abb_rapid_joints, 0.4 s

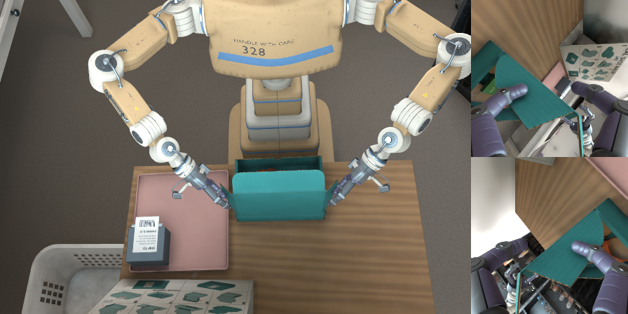R joints 110 42 -118 92 -22 14 -62, 556 -151 951, 41 64 -65, -66 -28 -70, 58, tips 0 -37 137, 0 37 137. L joints 104 43 -106 93 -31 11 -66, 554 146 951, 41 -64 -65, 66 -28 70, 58, tips 0 37 137, 0 -37 137. Torso joints 427. Base. Camera 978 15 2155, -42 -11 -90, -1 99 -11
T_ROB_R: MoveAbsJ [110.4,41.6,-118.3,92.2,-22.2,14.2,-61.9], vmax, fine, tool0;
T_ROB_R: g_MoveTo 58.1;
T_ROB_R: Set_thumb [0.0,-37.3,136.9];
T_ROB_R: Set_index [0.0,37.4,137.1];
T_ROB_L: MoveAbsJ [103.7,43.2,-106.1,92.6,-30.9,11.1,-65.7], vmax, fine, tool0;
T_ROB_L: g_MoveTo 57.7;
T_ROB_L: Set_thumb [0.0,37.0,136.5];
T_ROB_L: Set_index [0.0,-37.4,137.1];
Set_torso [426.8];
Set_base [0.0,0.0,0.0];

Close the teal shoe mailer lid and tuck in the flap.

T_ROB_R: MoveAbsJ [111.3,41.3,-118.0,101.6,-23.7,6.8,-62.6], vmax, fine, tool0;
T_ROB_R: g_MoveTo 57.4;
T_ROB_R: Set_thumb [0.0,-37.1,136.7];
T_ROB_R: Set_index [0.0,36.5,137.1];
T_ROB_L: MoveAbsJ [104.1,42.9,-105.9,101.8,-32.2,3.9,-65.4], vmax, fine, tool0;
T_ROB_L: g_MoveTo 57.6;
T_ROB_L: Set_thumb [0.0,36.5,136.6];
T_ROB_L: Set_index [0.0,-37.3,137.5];
